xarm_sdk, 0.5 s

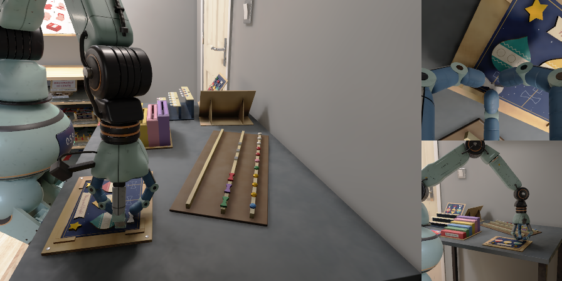R 273 -452 22, -8 -4 -100, -1 100 -4, 20, tips 0 -17 132, 15 8 132, -17 10 135. Base. Camera 349 -848 336, 18 90 -40, 98 -19 2
arm.set_servo_cartesian([272.9, -452.5, 21.8, -177.6, -4.6, -179.4])
arm.set_gripper_position(120)
arm.move_thumb(0.0, -17.0, 132.1)
arm.move_index(15.2, 8.4, 132.4)
arm.move_middle(-17.3, 9.6, 135.1)
base.move(0.0, 0.0, 0.0)

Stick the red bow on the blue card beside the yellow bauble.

arm.set_servo_cartesian([316.9, -432.7, 63.7, -178.7, -3.6, -170.7])
arm.set_gripper_position(112)
arm.move_thumb(0.0, -17.0, 132.0)
arm.move_index(15.0, 8.4, 132.4)
arm.move_middle(-15.9, 9.4, 132.8)
base.move(-0.1, -0.1, 0.0)
